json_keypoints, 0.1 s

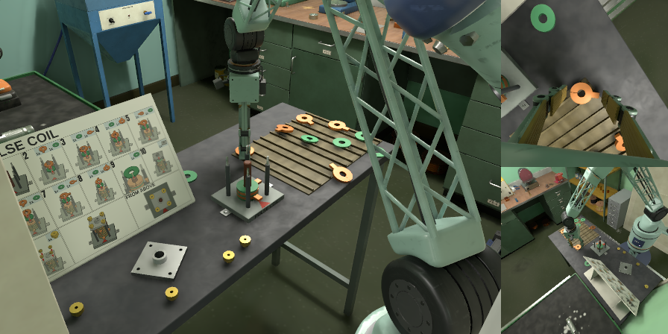R 663 -429 34, 0 1 -100, 54 -84 0, 92. Base. Camera 57 509 693, 44 -71 -55, -85 -53 0
{"arm": {"points": [662.8, -429.9, 153.9, 632.3, -382.0, 34.2, 692.9, -476.5, 33.7]}, "base": [0.0, 0.0, 0.000]}

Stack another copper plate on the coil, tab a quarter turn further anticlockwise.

{"arm": {"points": [662.6, -430.0, 153.7, 639.8, -394.1, 33.8, 685.3, -465.0, 33.5]}, "base": [-0.1, -0.1, 0.000]}
